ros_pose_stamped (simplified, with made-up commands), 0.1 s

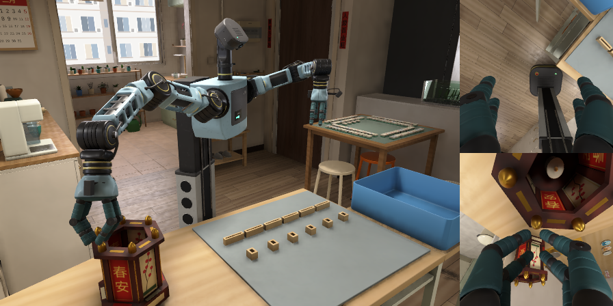R 98 -865 221, 13 -35 -93, 93 37 0, 11, tips 19 -15 132, 19 12 131, -19 12 132, -19 -12 132. L 430 127 291, 0 0 -100, 0 -100 0, 112, tips 19 66 131, 19 -66 131, -19 -66 131, -19 66 131. Base. Camera 606 -1351 620, -35 88 -32, 93 37 -1
right_pose: {position: {x: 0.0980, y: -0.8652, z: 0.2205}, orientation: {x: 0.553, y: 0.812, z: -0.107, w: 0.156}}
right_gripper: {position: 0.0110}
right_thumb: {thumb_x: 0.0186, thumb_y: -0.0149, thumb_z: 0.1317}
right_index: {index_x: 0.0186, index_y: 0.0124, index_z: 0.1313}
right_middle: {middle_x: -0.0186, middle_y: 0.0121, middle_z: 0.1318}
right_ring: {ring_x: -0.0186, ring_y: -0.0119, ring_z: 0.1318}
left_pose: {position: {x: 0.4304, y: 0.1266, z: 0.2909}, orientation: {x: -1.000, y: 0.000, z: 0.001, w: 0.002}}
left_gripper: {position: 0.1117}
left_thumb: {thumb_x: 0.0186, thumb_y: 0.0661, thumb_z: 0.1310}
left_index: {index_x: 0.0186, index_y: -0.0661, index_z: 0.1310}
left_middle: {middle_x: -0.0186, middle_y: -0.0661, middle_z: 0.1310}
left_ring: {ring_x: -0.0186, ring_y: 0.0661, ring_z: 0.1310}
base: {forward: 0.0000, left: 0.0000, turn_left: 0.000}

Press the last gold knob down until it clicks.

right_pose: {position: {x: 0.0955, y: -0.8441, z: 0.2490}, orientation: {x: 0.552, y: 0.812, z: -0.108, w: 0.159}}
right_gripper: {position: 0.0577}
right_thumb: {thumb_x: 0.0185, thumb_y: -0.0376, thumb_z: 0.1308}
right_index: {index_x: 0.0186, index_y: 0.0362, index_z: 0.1308}
right_middle: {middle_x: -0.0186, middle_y: 0.0373, middle_z: 0.1308}
right_ring: {ring_x: -0.0186, ring_y: -0.0363, ring_z: 0.1307}
left_pose: {position: {x: 0.4299, y: 0.1288, z: 0.2909}, orientation: {x: -1.000, y: 0.000, z: 0.001, w: 0.001}}
